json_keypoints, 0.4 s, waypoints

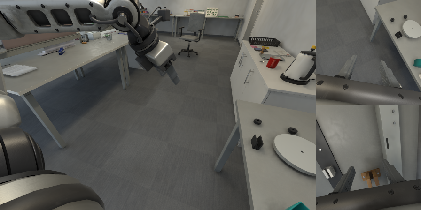R 155 -683 853, 3 -12 -99, 26 -96 12, 68. L 439 248 1066, 54 -20 -82, -34 -94 0, 55. Base. Head 36 38. Camera 110 51 1251, 64 46 -62, 59 -81 0
{"right": {"points": [151.4, -669.1, 972.3, 143.3, -641.1, 847.9, 166.1, -725.2, 858.4]}, "left": {"points": [374.3, 271.8, 1164.0, 426.4, 212.7, 1065.9, 452.1, 283.6, 1065.9]}, "base": [0.0, 0.0, 0.000], "head": [0.628, 0.664]}

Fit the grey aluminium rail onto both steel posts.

{"right": {"points": [149.6, -668.9, 972.3, 141.8, -640.9, 847.9, 164.5, -725.0, 858.5]}, "left": {"points": [375.1, 270.6, 1164.1, 427.2, 211.6, 1065.9, 452.9, 282.5, 1065.9]}, "base": [0.0, 0.0, 0.016], "head": [0.627, 0.664]}
